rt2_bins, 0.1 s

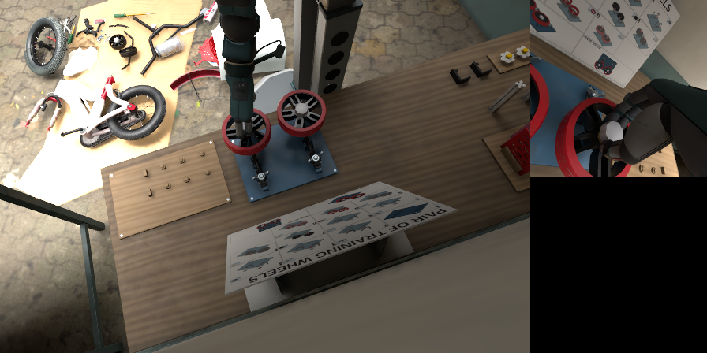R 291 405 129, 8 -3 -100, 41 91 0, 27, tips 15 25 124, 24 66 125, 6 67 125. Base. Camera 328 808 825, -5 -35 -94, -94 33 -7

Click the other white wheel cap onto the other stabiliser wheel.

0 128 128 126 128 128 128 224 128 128 128 128 128 128 128 128 128 128 128 128
